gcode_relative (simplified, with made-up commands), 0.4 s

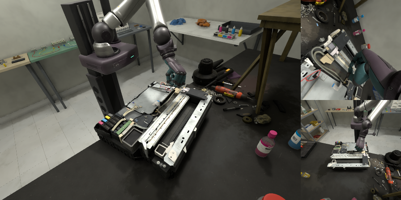R 491 8 168, -7 -41 -91, 99 5 -10, 0, tips 18 36 106, 19 52 108, 7 43 69, -10 40 62, -22 39 56. Base. Camera 804 -498 583, -53 57 -63, 78 61 -11

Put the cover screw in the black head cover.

G91 G1 X46.8 Y25.8 Z-2.0 A-12.2 B-2.4 C23.9 S0.0
M100 (thumb) 0.7 1.5 -0.6
